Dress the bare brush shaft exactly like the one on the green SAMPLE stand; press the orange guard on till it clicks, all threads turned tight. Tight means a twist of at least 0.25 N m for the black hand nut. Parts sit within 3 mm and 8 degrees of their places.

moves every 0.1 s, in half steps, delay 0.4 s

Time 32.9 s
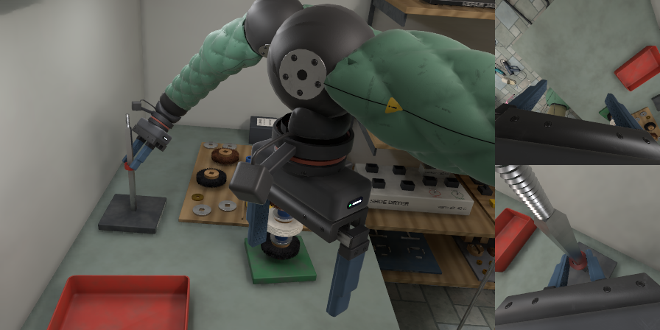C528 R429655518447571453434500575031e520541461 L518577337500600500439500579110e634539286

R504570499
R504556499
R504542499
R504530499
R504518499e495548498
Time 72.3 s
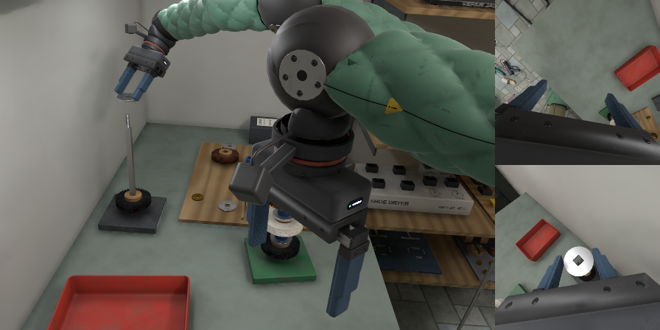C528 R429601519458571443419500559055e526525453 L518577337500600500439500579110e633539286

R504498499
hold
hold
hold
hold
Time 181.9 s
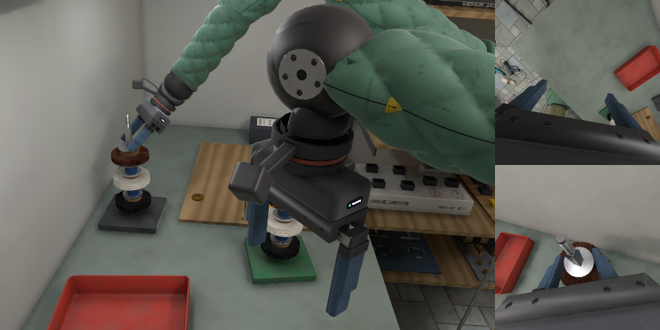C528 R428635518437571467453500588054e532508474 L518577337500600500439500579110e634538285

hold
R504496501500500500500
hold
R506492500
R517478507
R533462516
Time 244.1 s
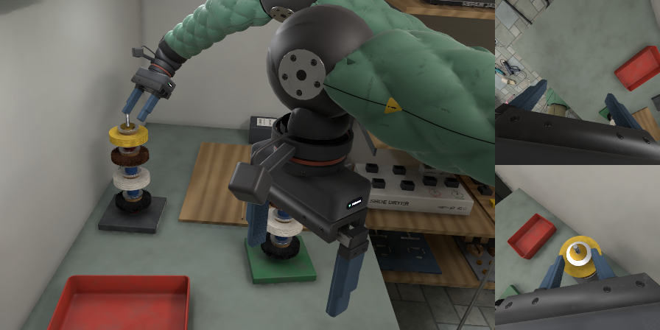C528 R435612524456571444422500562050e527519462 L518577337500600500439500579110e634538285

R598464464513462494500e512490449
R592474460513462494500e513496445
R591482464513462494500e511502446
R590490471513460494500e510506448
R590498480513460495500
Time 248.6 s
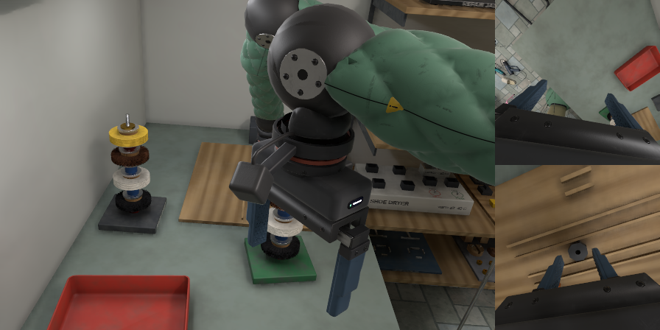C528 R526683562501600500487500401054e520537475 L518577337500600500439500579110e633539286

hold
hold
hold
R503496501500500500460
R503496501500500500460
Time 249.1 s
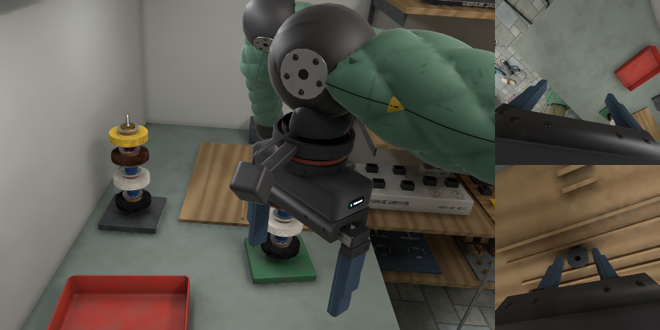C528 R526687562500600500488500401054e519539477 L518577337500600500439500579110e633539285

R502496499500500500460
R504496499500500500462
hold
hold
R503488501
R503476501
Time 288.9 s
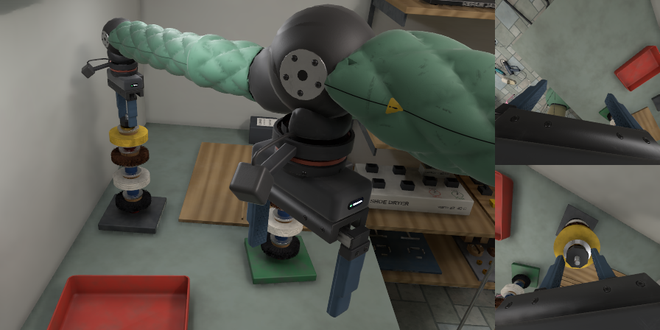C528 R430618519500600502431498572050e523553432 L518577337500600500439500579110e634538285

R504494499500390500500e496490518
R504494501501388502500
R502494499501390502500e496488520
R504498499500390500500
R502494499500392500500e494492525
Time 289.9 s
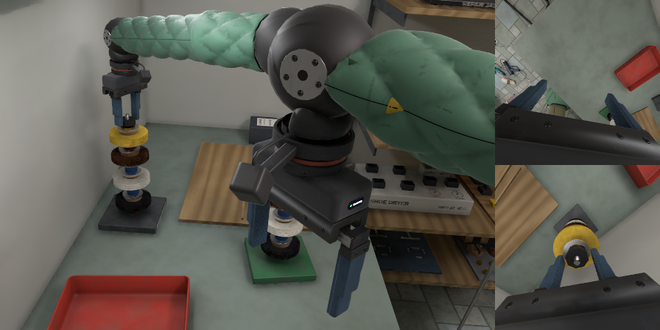C528 R430618519499600499459498409050e525540437 L518577337500600500439500579110e634538285

R504496501501390502500
R504494501500390500500e497490528
R504496501500392500500
R504494499500390500500e496490531
R504496499500388500500
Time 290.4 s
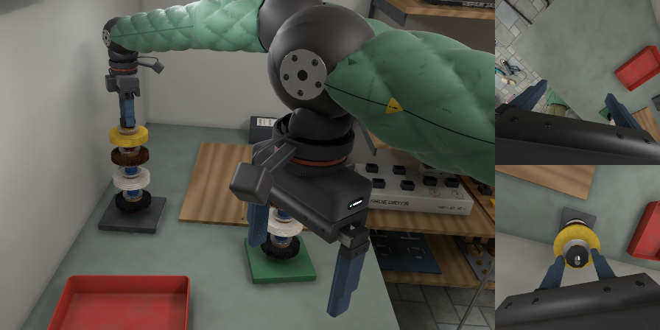C528 R430618519500600498554498416050e526532441 L518577337500600500439500579110e634538285

R504492501501390502500e496490531
R504494501501406502500e495496527
R504494499500446500500
hold
hold
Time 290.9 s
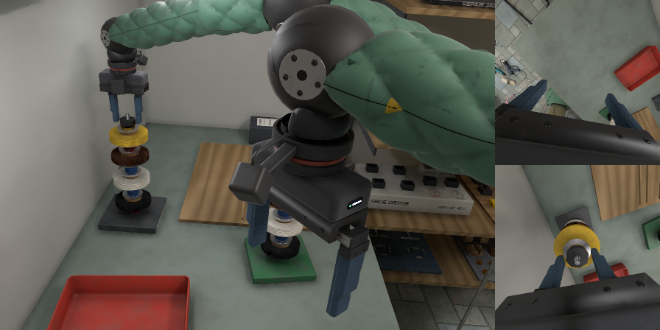C528 R430618519502600499600498498050e528524447 L518577337500600500439500579110e634539285

R502496499501502502460
R504496499501500502460
R504494499500500500460
R504494501500500500461
hold
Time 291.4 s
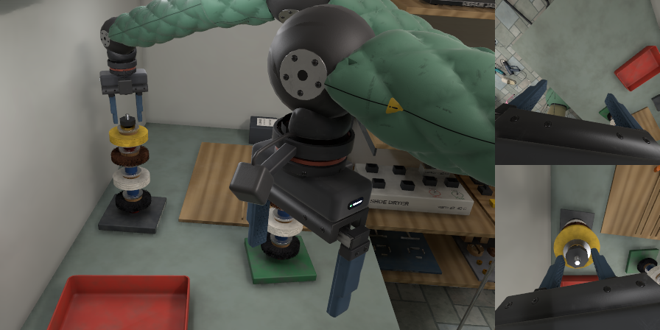C528 R430618519502600500595498531050e529520450 L518577337500600500439500579110e634539285

hold
R504494501500516500500
R504494499500556500500e483542493
R504494499500592500500
R504494499500606500500e480556484
R504494499500610500500
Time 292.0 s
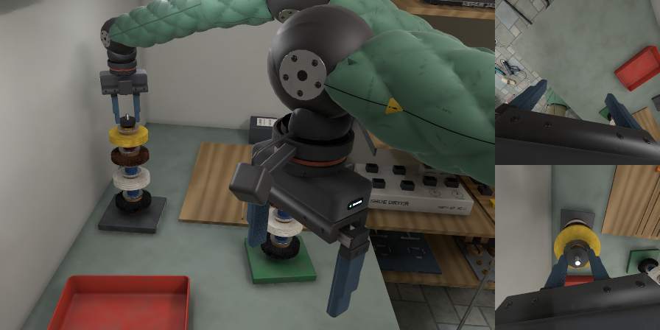C528 R430618519502600500596498527038e529521450 L518577337500600500439500579110e634538285

R504494499500608500500e482556485
R504494499500608500500
R504494499500610500500e483554489
R504494499500610500500
R504494499500608500500e485550493
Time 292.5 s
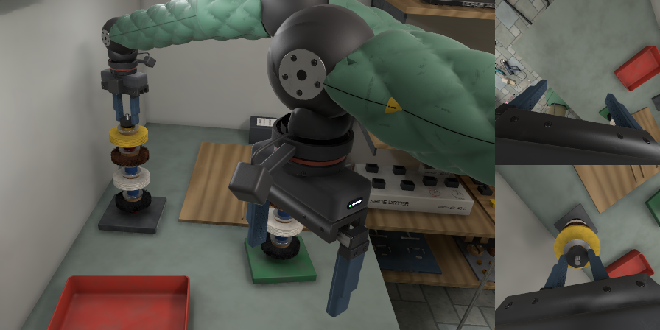C528 R430618519501600498582498442038e527528444 L518577337500600500439500579110e634538285

R502494499500610500500
R502494499500610500500e484548497
R502494499500610500500
R502494499500608500500e487546498
R502494499500608500500
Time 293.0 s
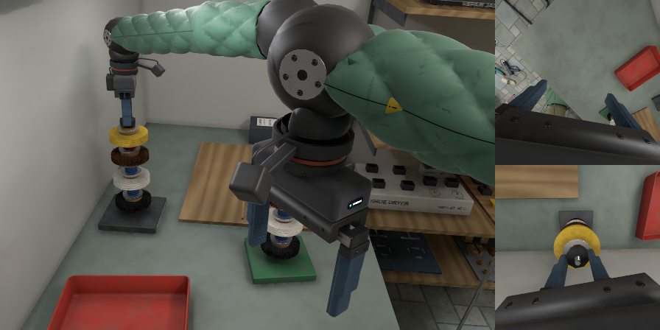C528 R430618519499600498508498400038e526535439 L518577337500600500439500579110e634539285

R503494501500610500500e486544503
R503494501498608501500
R503494501500608500500e489540504
R503494501500610500500
R503494501500610500500e489540506
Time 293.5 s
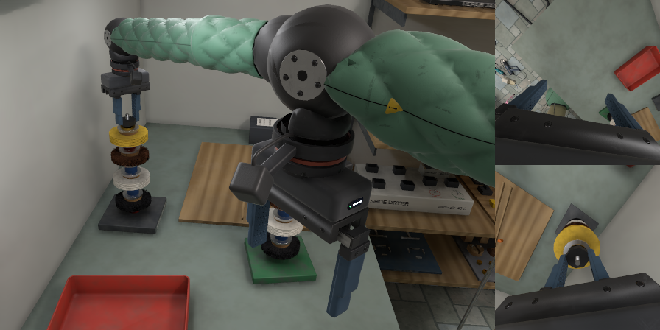C528 R430618519498600500417498445038e525544434 L518577337500600500439500579110e634539285

R503494501500608500500
R503496501500608500500e490538508
R503496501500608500500
R504496501500608500500e491534510
R504496501500600500500
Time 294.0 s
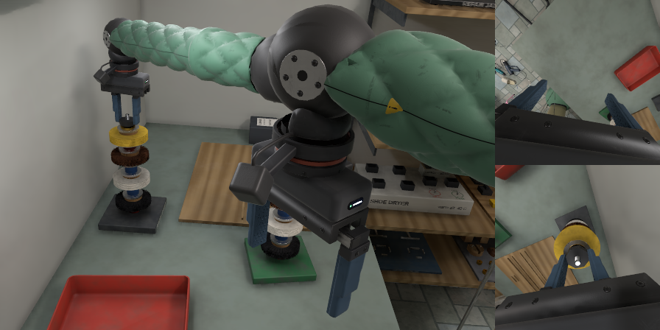C528 R430618519499600501404498528038e524549433 L518577337500600500439500579110e634538285

R504496501500580500500
R504496501500558500500e493524511
R504496501500552500500
R504496501500542500500
R504496501500524500500
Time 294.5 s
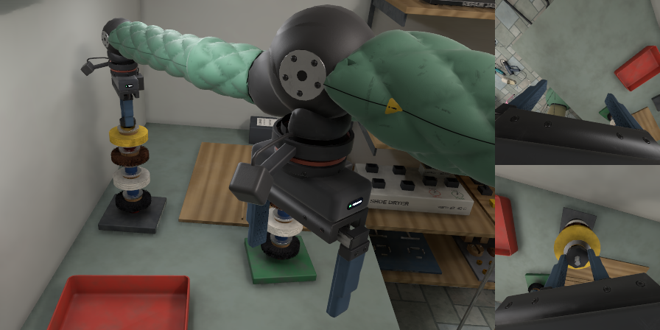C528 R430618519500600502469498595038e523555432 L518577337500600500439500579110e634538285

hold
hold
hold
hold
R504496501500500500512
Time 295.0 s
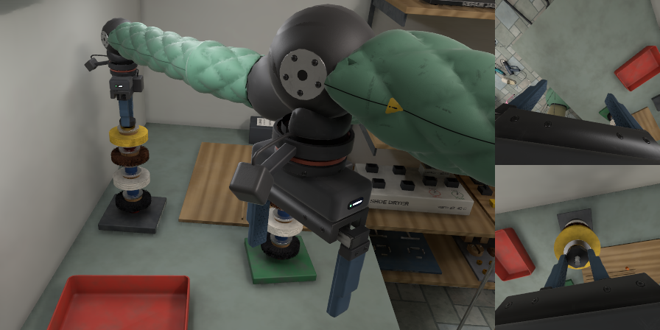C528 R430618519501600502497498600038e523556432 L518577337500600500439500579110e634538285

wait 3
R504494499500484500500
R502494499500444500500e496502512
R502494499500408500500
R502494499500392500500e498494511
R504496499500388500500
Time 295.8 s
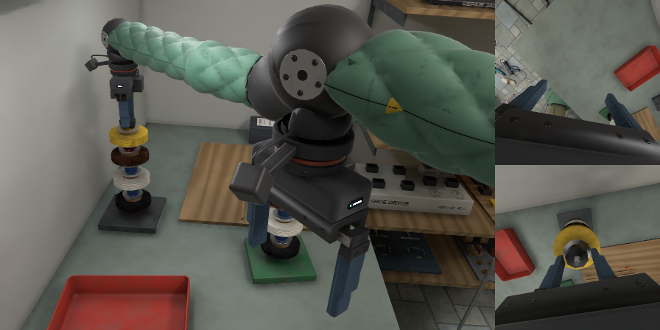C528 R430618519501600502494498600050e523556432 L518577337500600500439500579110e634539286

R504494499501390502500e496492512
R504496501501390502500
R504494499500390500500e495492516
R502496499500388500500
R502494499500390500500e495490521
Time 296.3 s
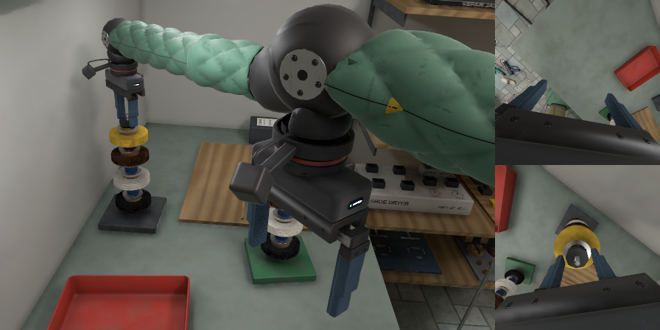C528 R430618519500600502424498565050e523552432 L518577337500600500439500579110e634538285

R504496499500390500500
R504494499500390500500e496490520
R504496499500392500500
R504494499500390500500e495490523
R504494501500390500500
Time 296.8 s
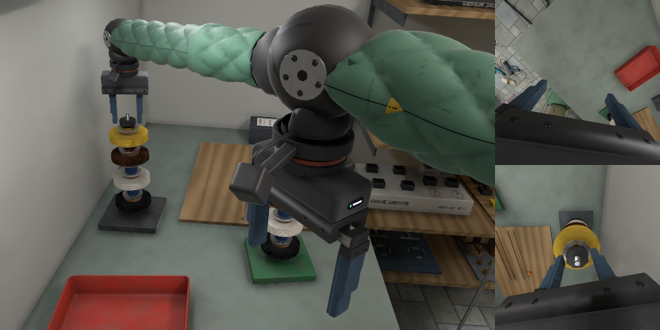C528 R430618519498600500407498463050e524545434 L518577337500600500439500579110e634538285

R504494501500390500500e496490525
R504496501500392500500
R504494499500390500500e496492525
R504496499500388500500
R504494499500390500500e496490527
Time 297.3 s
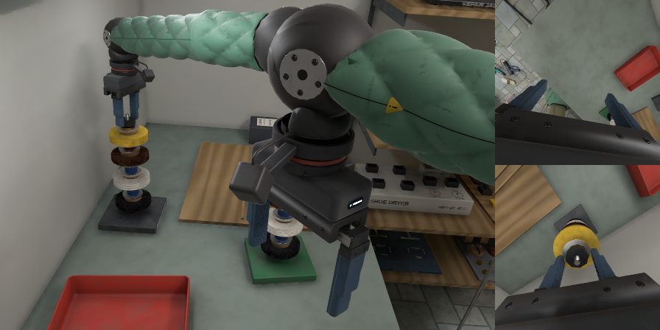C528 R430618519499600499469498405050e525539437 L518577337500600500439500579110e634538285

R504496501500392500500
R504494501501392502500e496490527
R504496501500390500500
R504494499500388500500e498488530
R504496499500404500500
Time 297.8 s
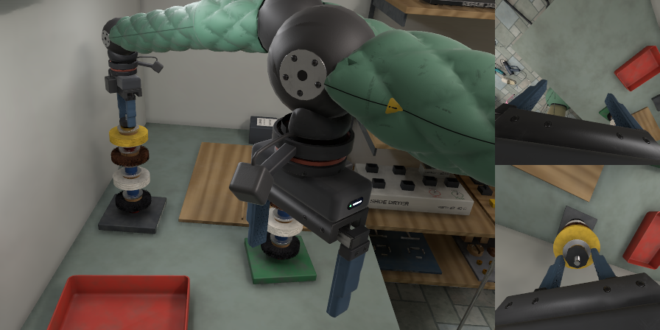C528 R430618519501600498569498428050e526531443 L518577337500600500439500579110e634538285

R504492501500446500500
R504494501500482500500
hold
R502496499501502502460
R504496501501500502460
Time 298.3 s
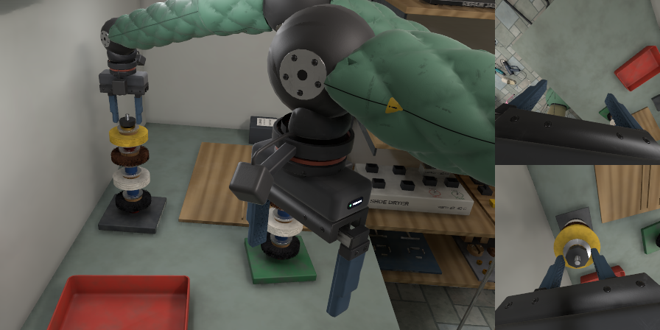C528 R430618519502600499600498500050e528524447 L518577337500600500439500579110e634539285

R504496501500500500460
R504496501500500500490
R504496501500516500490
R504496499500558500490e484540495
R504496499500596500500
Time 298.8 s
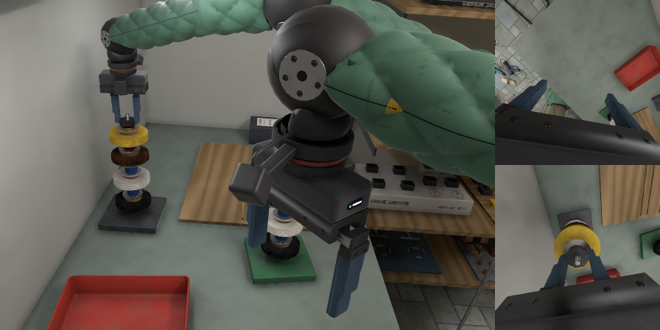C528 R430618519502600500600498502038e528524447 L518577337500600500439500579110e634539285

R504496499500614500500e482556485
R504496499500496500500
R504496499500452500490
R504496501500460500490
R504496501500492500490
R504496499500498500490
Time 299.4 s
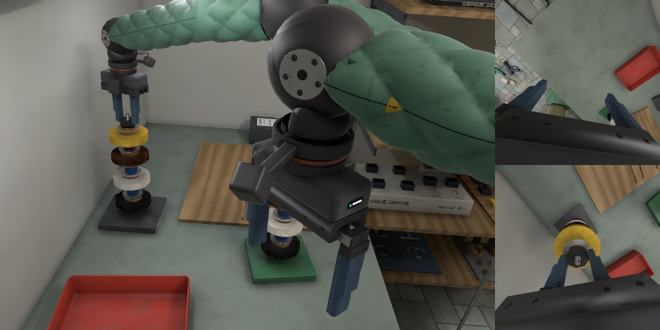C528 R430618519501600499587498451040e527528444 L518577337500600500439500579110e634538285

R504496499500498500490
R506496498500510500500e490518508
R506496498500528500500
R506496498500542500500
R506496500499548498500
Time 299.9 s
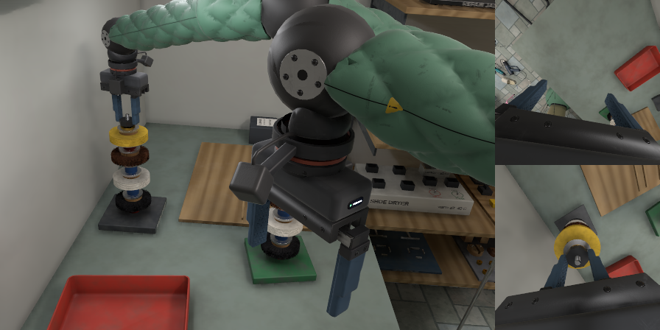C528 R430618519501600499595499469038e527527445 L518577337500600500439500579110e634538285

R506496500499538498490
R506496500500520500490
R506496500500508500490
hold
hold
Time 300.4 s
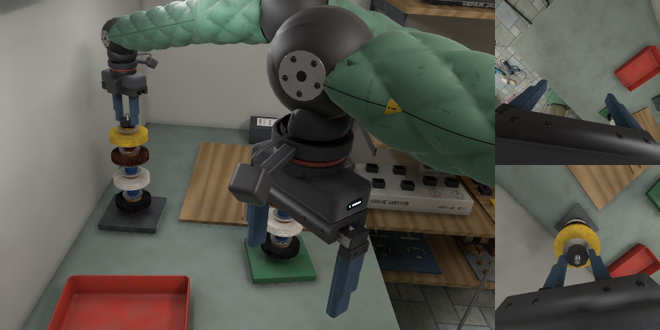C528 R430618519501600499583498445041e527529443 L518577337500600500439500579110e634538285

hold
R504496499500500500500
hold
hold
hold
R504496501500500500513
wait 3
R504492499 L504496501
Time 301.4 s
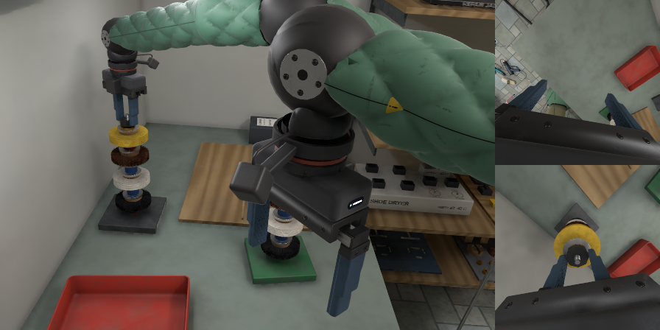C528 R430618519501600499582499443041e527530443 L518577337500600500439500579110e634538285

R504472501500502500500
R507448502
R508424504500502500500e502486512
R513414508500502500476
R538436529500508500500
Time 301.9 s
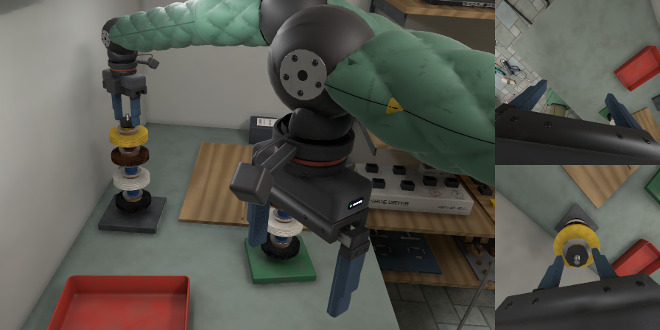C528 R430616519501600499582499443054e527529442 L518577337500600500439500579110e634538285

R564478550500514500500e501494508
R574520561500518500500e495506510
R575544563500520500500e489518510
R573558559500522500500e484530508
R573560559500524500500e482532510
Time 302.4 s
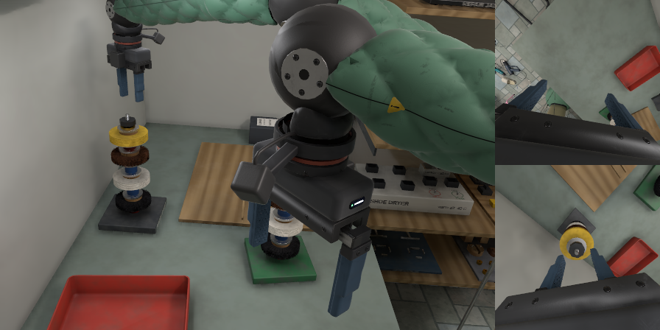C528 R437602524501600499578499438029e530520443 L518577337500600500439500579110e634538285

R575560559500528500500e481536513
R575558559500528500500e481536517
R575560559502528499500e479538520
R576560561502530499500e479540524
R573560557500530500500e477542527
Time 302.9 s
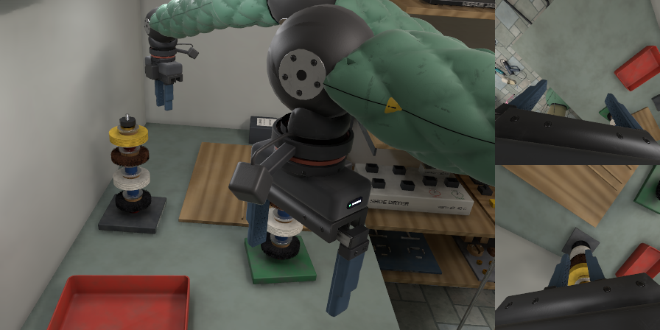C528 R455617540500600498564499423030e529522445 L518577337500600500439500579110e634538285

R576560561500530500500e477544531
R573558557502530499500e478542533
R573560559502530499500
R573560557500528500500
R576560561500528500500
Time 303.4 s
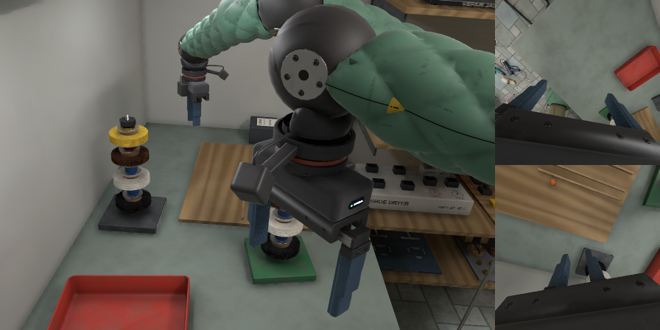C528 R473633555500600499542499409030e525527452 L518577337500600500439500579110e634538285

R573560559500528500500e481544549
R570560556502526499500e483542550
R567562553500522500500
R563566548500520500500
R548564536500518500500
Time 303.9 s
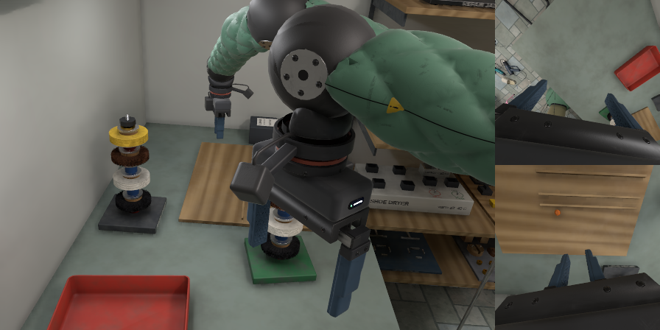C528 R491650571500600499517499401030e521535464 L518577337500600500439500579110e634538285

R537562527502514499500
R523552517502510499500
R516544509
R510532505501502502500e494526515
R505522502
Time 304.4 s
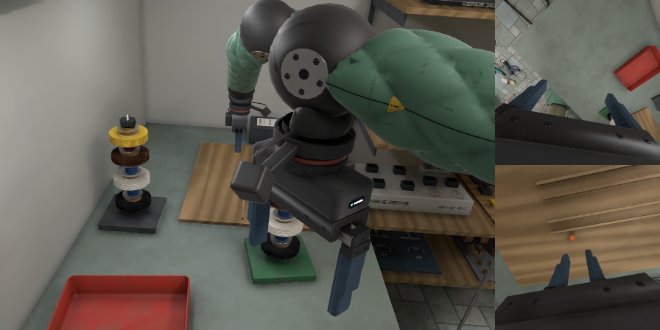C528 R504666581500600499501499400030e518542475 L518577337500600500439500579110e634539285

hold
R504502499
hold
hold
R503516501
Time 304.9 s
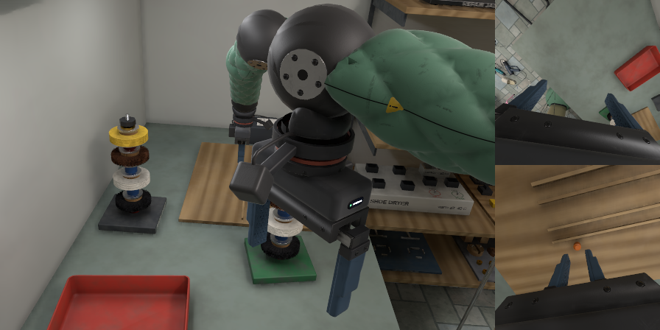C528 R506676584500600500497500400030e517549481 L518577337500600500439500579110e634538285

R501534502
R501544502
R500538500500500500500
R502530499
R504524499e497526510
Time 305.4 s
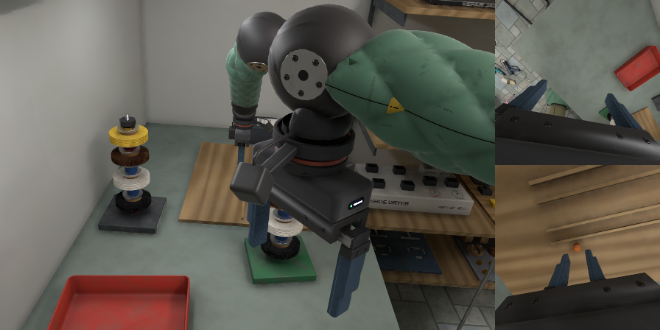C528 R506679583500600500497500400030e517550481 L518577337500600500439500579110e634538285

R504516499
R504508501
R502502499
R502500499
hold
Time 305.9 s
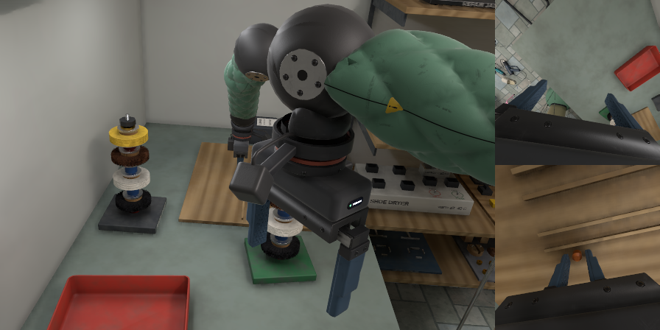C528 R506688584500600500497500400030e516556484 L518577337500600500439500579110e634539285

R503496501500500500470
hold
hold
hold
hold
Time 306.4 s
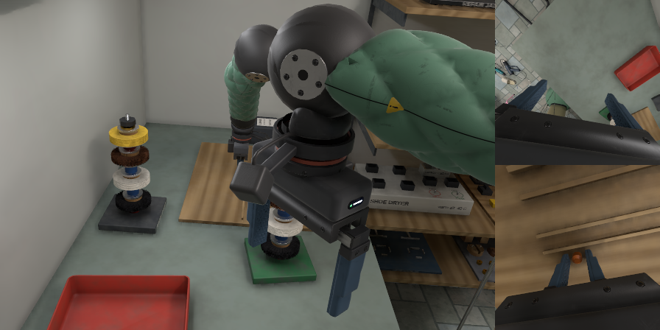C528 R506689584500600500497500400030e516557485 L518577337500600500439500579110e634539285

hold
R502494499
R502482499
R504468499
R504450499
R504442501
R502446499
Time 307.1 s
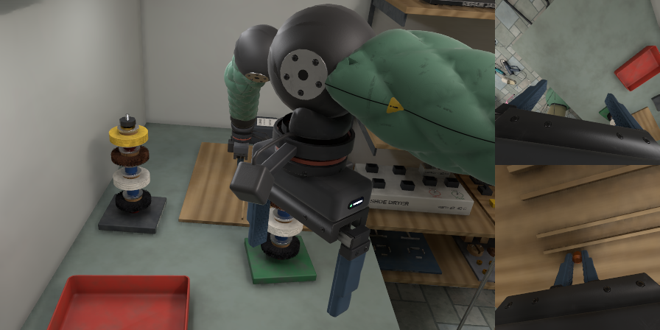C528 R506689584500600500497500400017e516557485 L518577337500600500439500579110e634539285

R502456499e502488487
R502474499
hold
hold
hold
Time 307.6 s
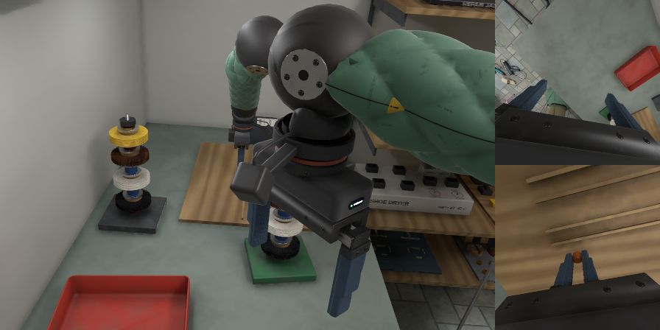C528 R506678583500600500497500400017e517550480 L518577337500600500439500579110e634539285

hold
hold
R502472499
R499450496
R492426490
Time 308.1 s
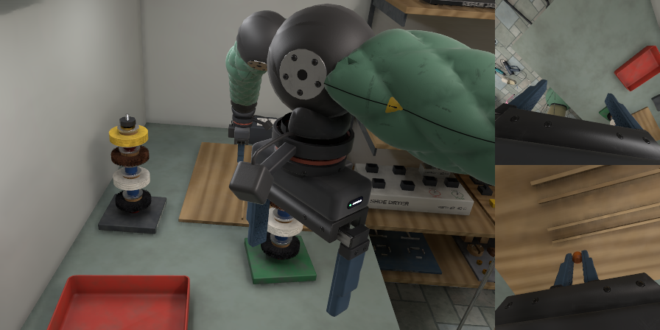C528 R506676584500600500497500400017e517549481 L518577337500600500439500579110e634539285

R481414481e507470458
R466408469
R454410459
R444416449
R439424447e509486440
R436428444e510486444
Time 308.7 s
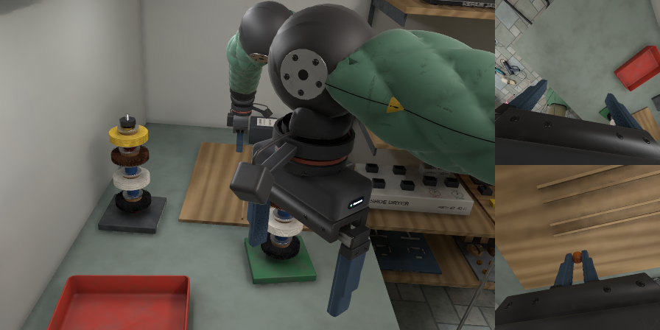C528 R503661581500600500497500400017e519540472 L518577337500600500439500579110e634539285

R437428446e511488446
R436426444e511492446
R436424444e510496450
R438428443e510498454
R436426442e509498459
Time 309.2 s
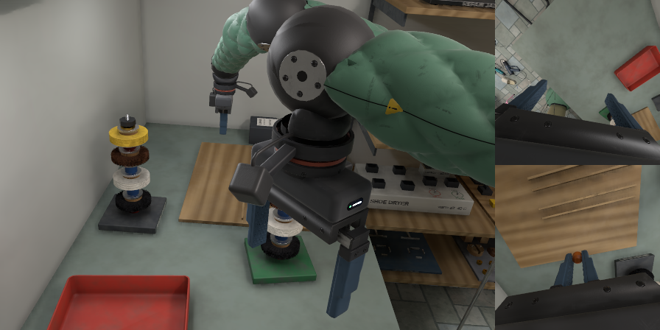C528 R488641568500600500497500400017e522533457 L518577337500600500439500579110e633539285

R436426444e507498466
R439428445e507500470
R436428444e505504473
R436428444e505504477
R436430442e502506482
